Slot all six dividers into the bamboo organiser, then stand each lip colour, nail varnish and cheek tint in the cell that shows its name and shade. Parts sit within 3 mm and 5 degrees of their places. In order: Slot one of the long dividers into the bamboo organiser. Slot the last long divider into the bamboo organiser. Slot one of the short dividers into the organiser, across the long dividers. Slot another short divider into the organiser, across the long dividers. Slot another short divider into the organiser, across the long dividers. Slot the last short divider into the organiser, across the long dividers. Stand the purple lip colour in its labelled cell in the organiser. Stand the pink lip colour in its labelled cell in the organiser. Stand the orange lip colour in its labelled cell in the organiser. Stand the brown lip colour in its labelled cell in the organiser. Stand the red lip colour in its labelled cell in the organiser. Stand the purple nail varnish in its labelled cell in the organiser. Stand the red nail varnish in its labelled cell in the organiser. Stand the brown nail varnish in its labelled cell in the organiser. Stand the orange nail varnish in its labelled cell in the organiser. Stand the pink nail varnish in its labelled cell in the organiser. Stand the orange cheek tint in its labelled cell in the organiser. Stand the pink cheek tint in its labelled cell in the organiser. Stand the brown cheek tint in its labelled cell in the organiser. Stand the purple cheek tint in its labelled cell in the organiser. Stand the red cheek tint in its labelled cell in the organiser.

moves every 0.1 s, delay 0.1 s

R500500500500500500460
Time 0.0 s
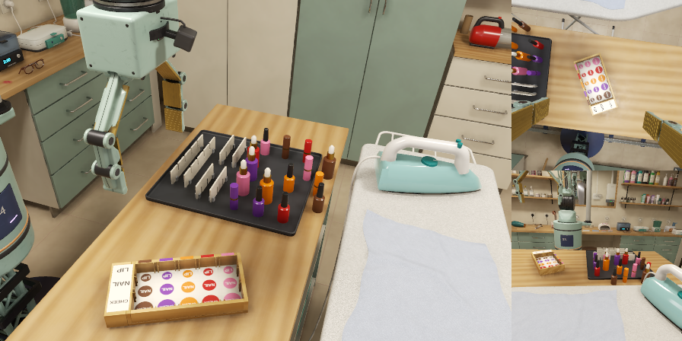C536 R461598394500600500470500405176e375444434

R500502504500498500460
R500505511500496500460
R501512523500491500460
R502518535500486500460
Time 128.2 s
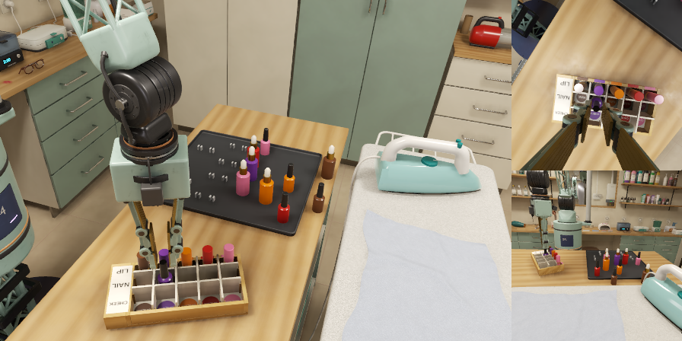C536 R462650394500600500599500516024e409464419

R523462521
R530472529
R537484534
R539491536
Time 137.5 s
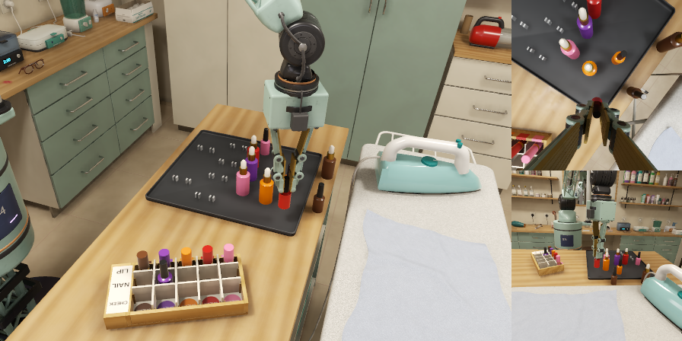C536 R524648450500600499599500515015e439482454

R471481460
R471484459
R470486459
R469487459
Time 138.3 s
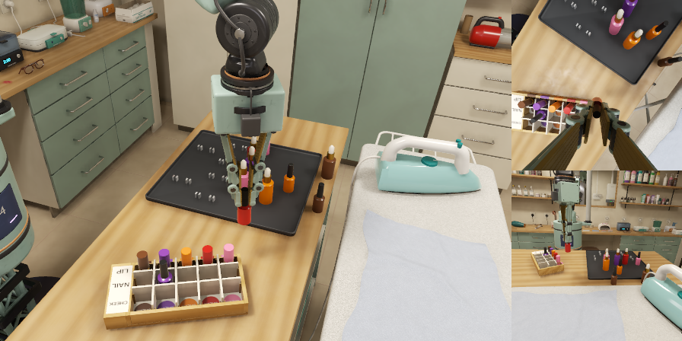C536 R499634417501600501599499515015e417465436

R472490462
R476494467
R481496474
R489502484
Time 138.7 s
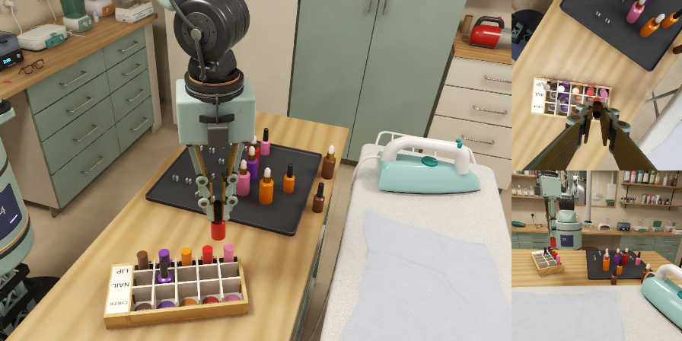C536 R488630403501600501599499515015e408461428

R495506493499499501500
R499506498
hold
hold
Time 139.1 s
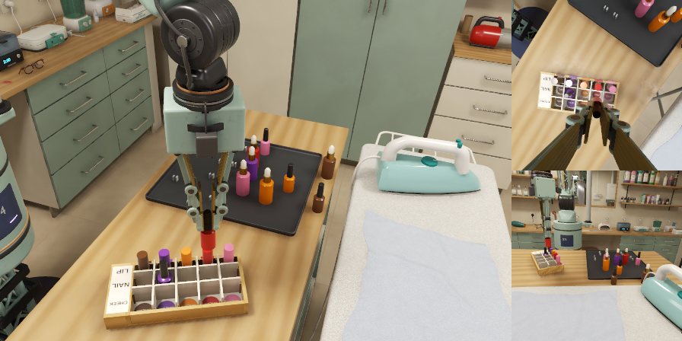C536 R484631397500600500599500516015e408461426

hold
R500506499
R500514499500501500500
R500527500
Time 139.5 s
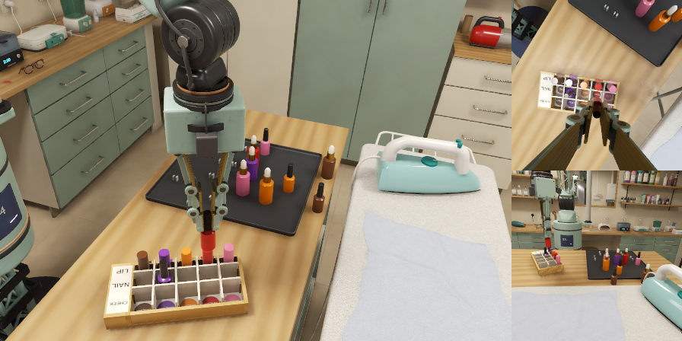C536 R484632397500600500599500516015e408461426

R500537500
R501540500
R500537500
R499531500
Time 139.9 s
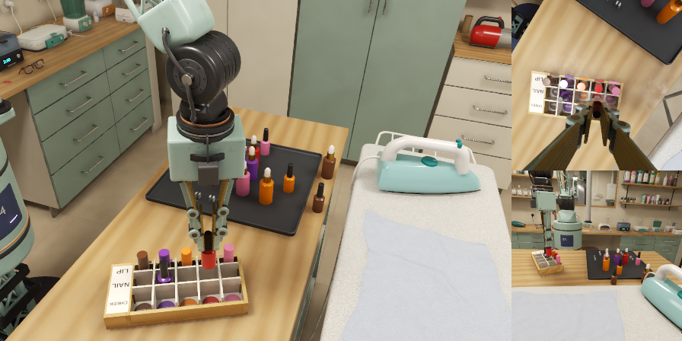C536 R484644397499600500599501515015e417468422

R500528500
R500522500
R500517500
R500510500
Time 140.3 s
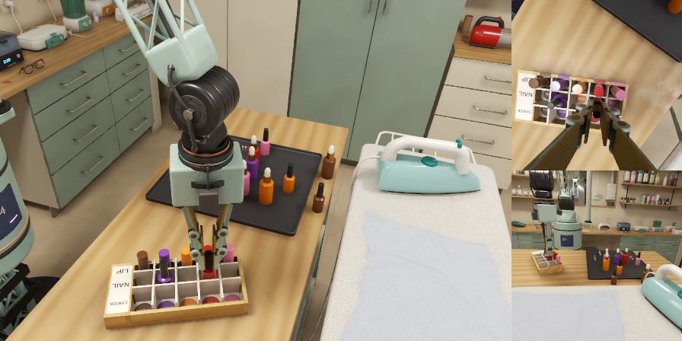C536 R484657397500600500599500515015e424474420

R500504500500500500510
R499501500500500500508
hold
hold
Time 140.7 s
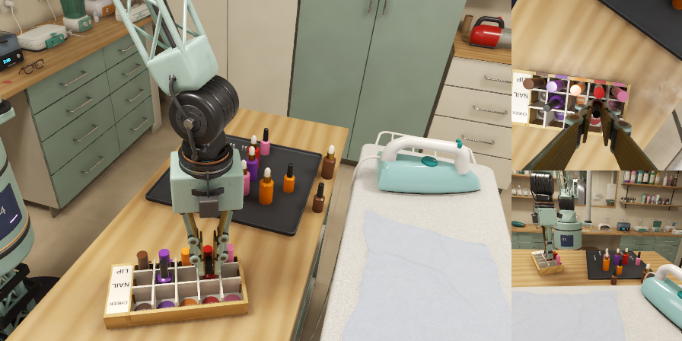C536 R484661397500600500599500515023e426476419

hold
hold
R500493500
R500484500
R500470501
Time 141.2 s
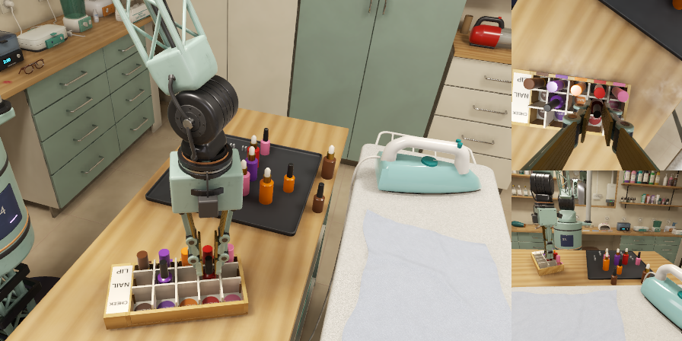C536 R484660397500600500599500515023e425476419

R503460502500500500504
R508453509
R516454516
R525465527
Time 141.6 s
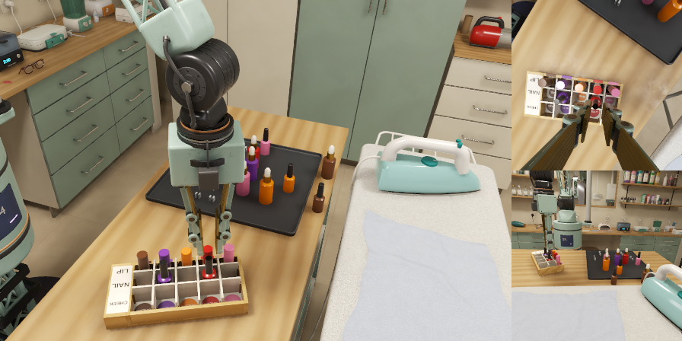C536 R485644398501600500599499515025e416467424

R533476534
R538488539
R539496540
R539503541
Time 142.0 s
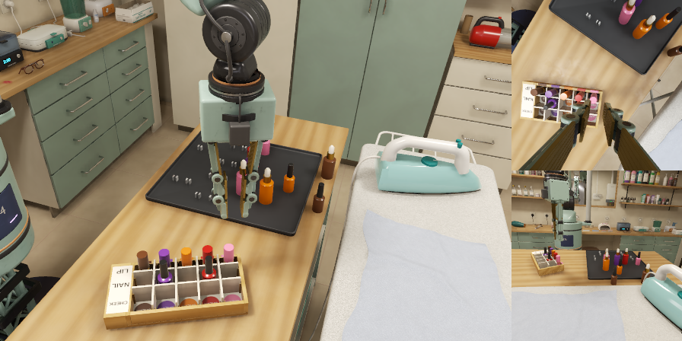C536 R498633411500600499599500515027e417465433

R538506541
R539508541
R539510541
R539511540
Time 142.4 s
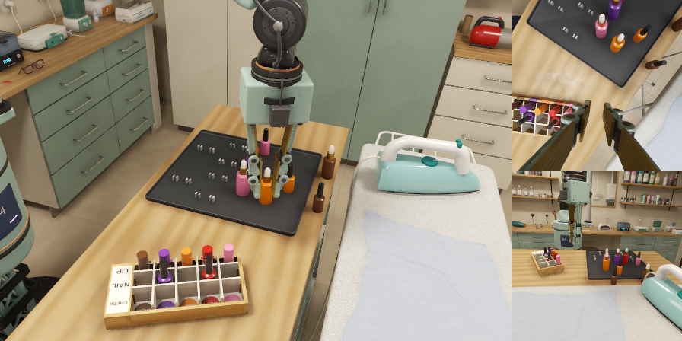C536 R514634428499600499599502515027e427472442

R538511540
R539510540
R539510541501499498500
R538511540
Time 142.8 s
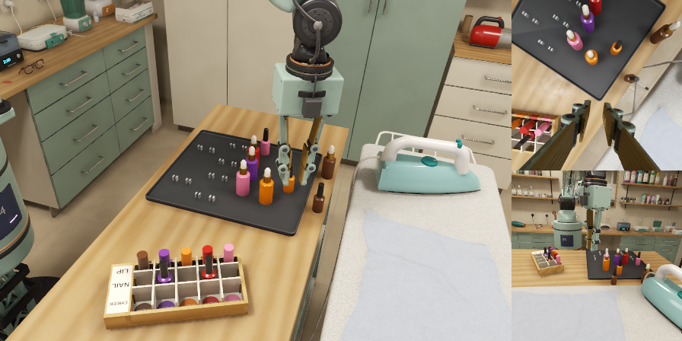C536 R530638445498600499599502515027e438481451

R536512538
R531512533
R525511526
R515510516
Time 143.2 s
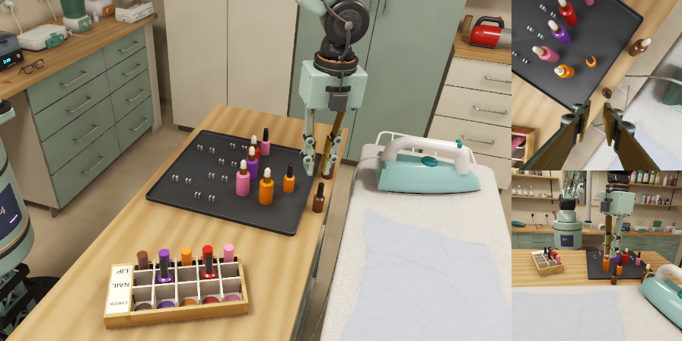C536 R543642458498600499599502515027e448492460

R508510508
hold
hold
R500500500
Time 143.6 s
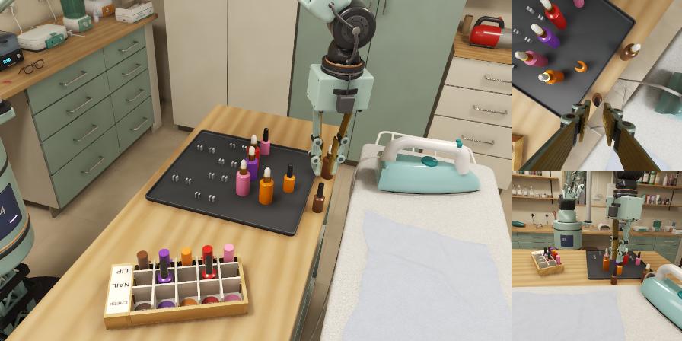C536 R549646464499600500599501515027e451496462

hold
hold
hold
R500504500
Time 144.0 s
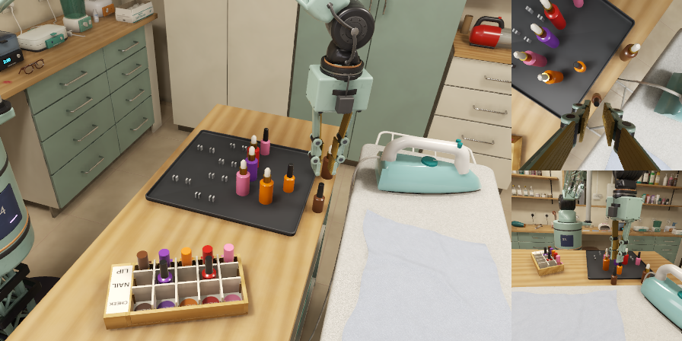C536 R549646464500600500599500516027e451496462

R500510499
R500519499
R500526500
R500527500
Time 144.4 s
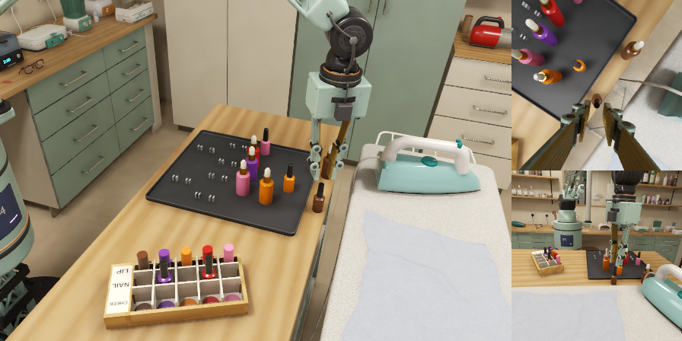C536 R549650464500600500599500516027e453498462

R500525500
R500519500
R500513500
R500507500
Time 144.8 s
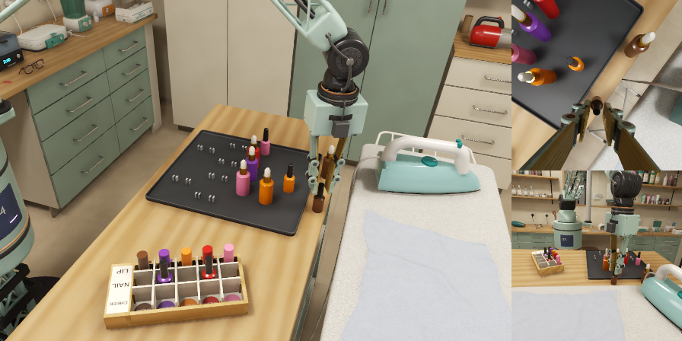C536 R549661464500600500599500516027e456503462

R500503500
R500501500
R500500500500500500482
hold
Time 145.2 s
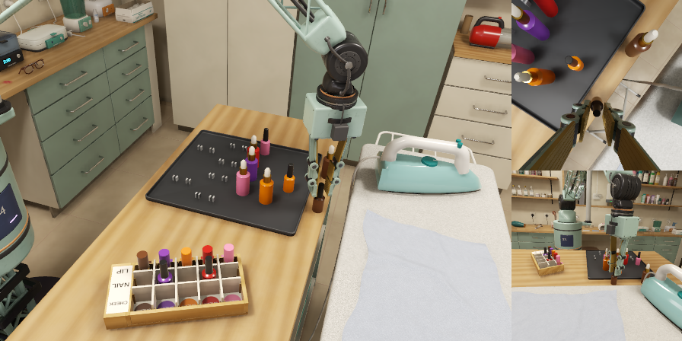C536 R549662464500600500599500516027e457504462

hold
hold
hold
hold
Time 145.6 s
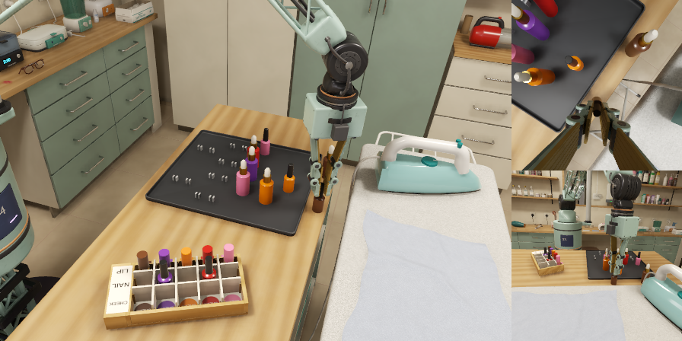C536 R549662464500600500599500516014e457504462

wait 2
R500493500
R499485500
R497472499
R493466495
R480470484
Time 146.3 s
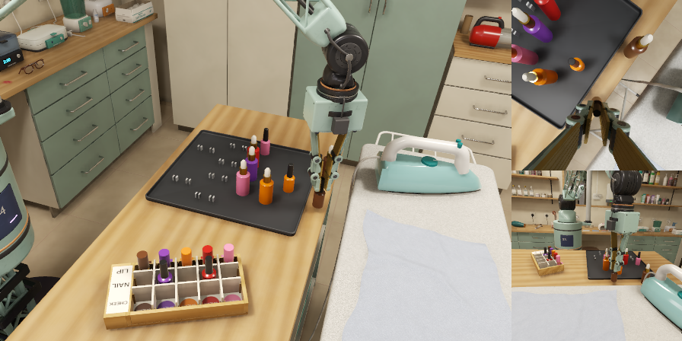C536 R549657464500600500599500516014e455500462

R466481474
R458488468
R457488468
R458489468
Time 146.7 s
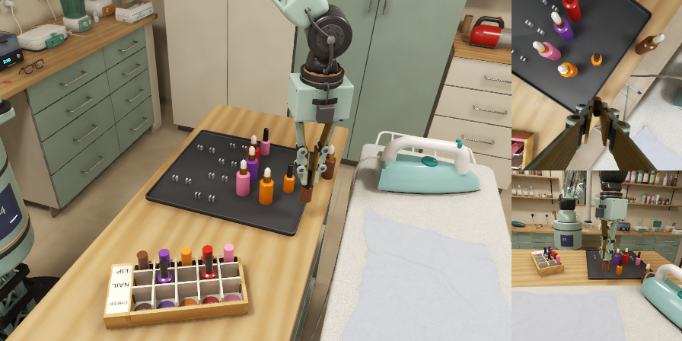C536 R539648457501600500599499516014e444487456

R458490468
R457490467
R457490468
R457490468
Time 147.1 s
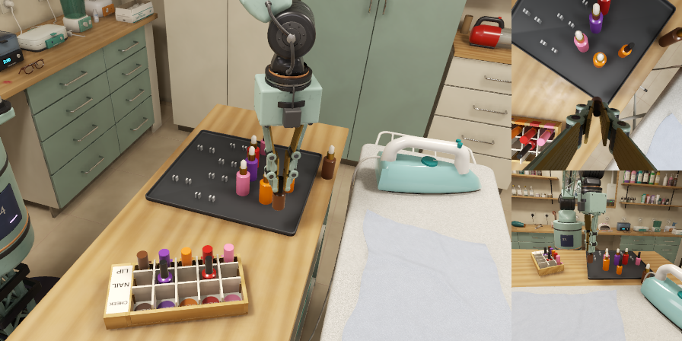C536 R518643442502600501599498515014e432476448

R458490468
R458491468
R457491467
R457491467
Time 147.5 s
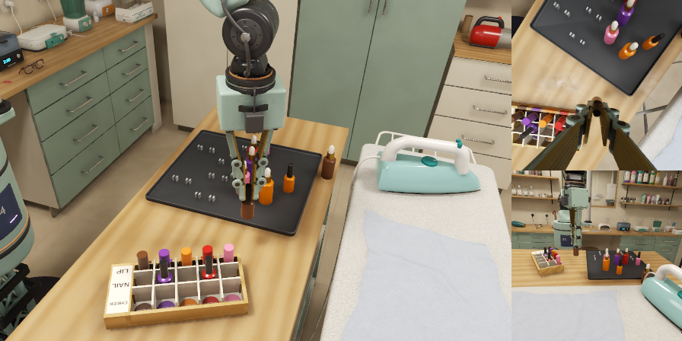C536 R500639428502600501599498515014e420467441

R458490467
R458490467
R457491467
R458492468
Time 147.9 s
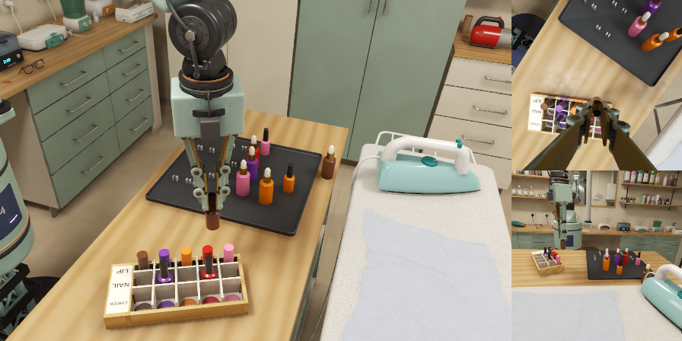C536 R484635416502600501599498515014e408459434

R458492468
R459492468
R459493469
R465495473
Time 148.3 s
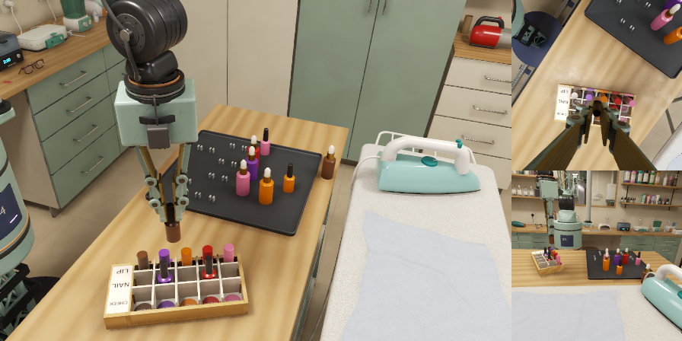C536 R464631401502600501599498516014e395453428

R473497479
R484502487
R493505494
R499505498
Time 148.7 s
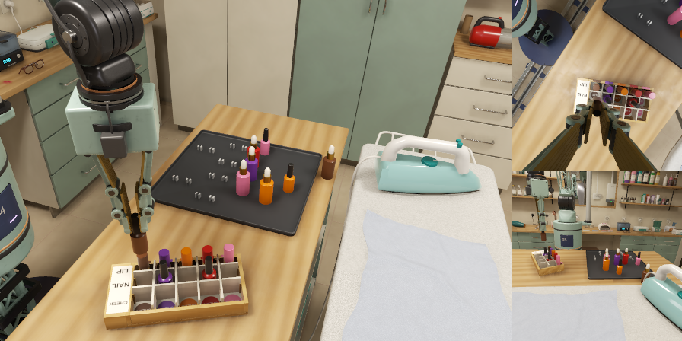C536 R452630393501600501599499515014e388451424

hold
hold
hold
R501506499
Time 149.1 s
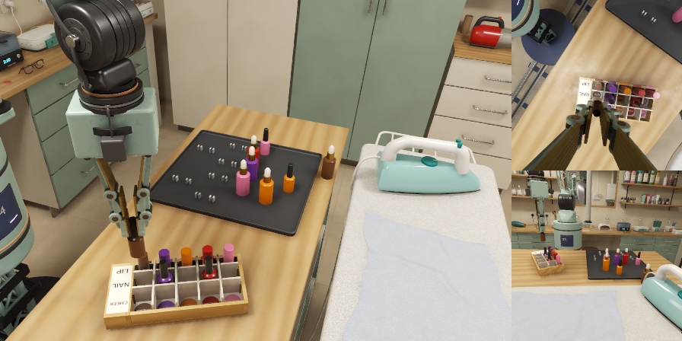C536 R451631392500600500599500516014e389451424

R501514499
R501527499
R500536500
R500539500
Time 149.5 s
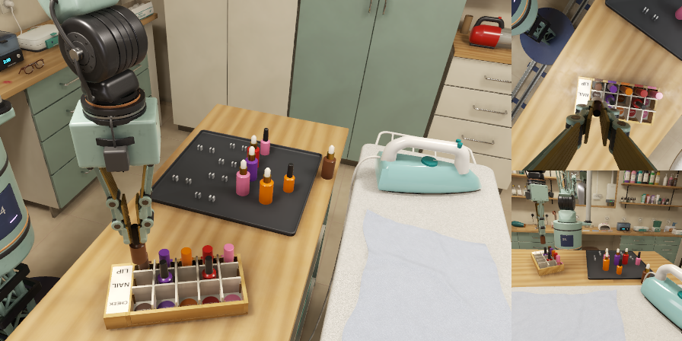C536 R452637392499600500599501516014e394454422

R500535500
R499529500
R500527500
R500522500
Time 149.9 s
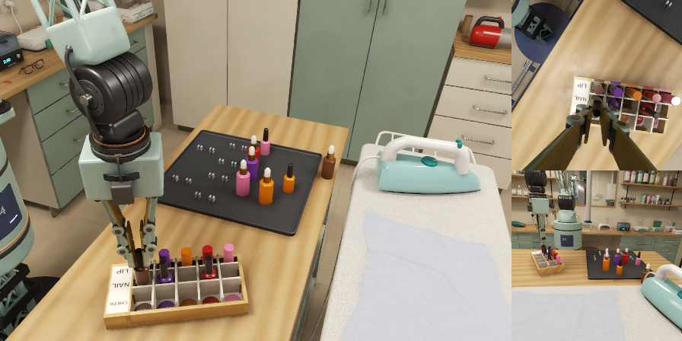C536 R452652392499600500599501516014e405462416

R500517500
R500510500
R500504500500500500510
R500501500500500500508
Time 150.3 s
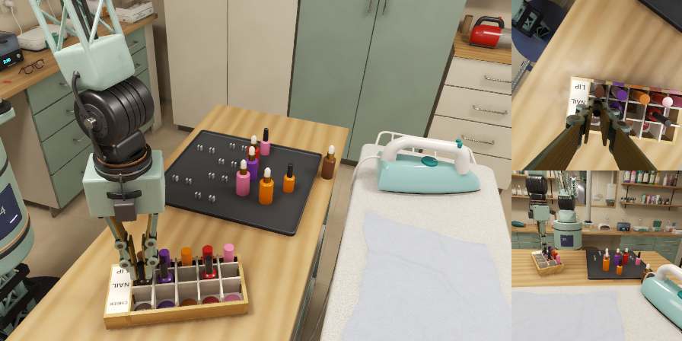C536 R452660392500600500599500515014e411467413

hold
hold
hold
hold
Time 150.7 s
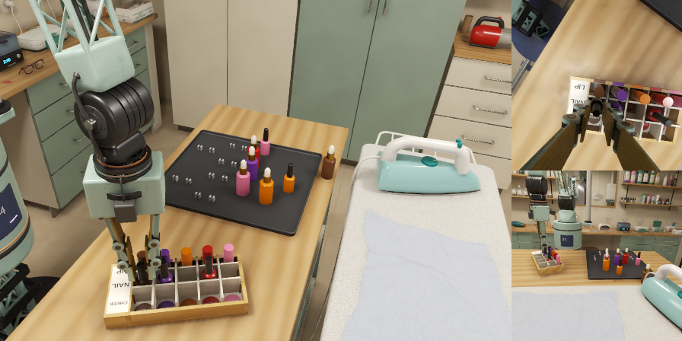C536 R452660392500600500599500515025e411467413

hold
hold
hold
R500493500
R500483500
